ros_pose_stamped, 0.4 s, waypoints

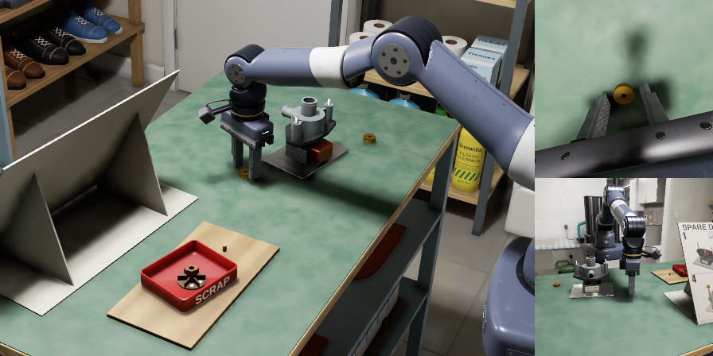R 693 -156 24, 0 -1 -100, 86 -50 0, 41. Camera 159 1270 969, 27 -80 -54, -94 -34 3
pose: {position: {x: 0.6928, y: -0.1559, z: 0.0244}, orientation: {x: 0.867, y: 0.498, z: -0.002, w: 0.004}}
gripper: {position: 0.0413}

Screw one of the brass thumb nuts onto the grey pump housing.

pose: {position: {x: 0.6930, y: -0.1558, z: 0.0136}, orientation: {x: 0.867, y: 0.498, z: 0.001, w: -0.001}}
gripper: {position: 0.0029}
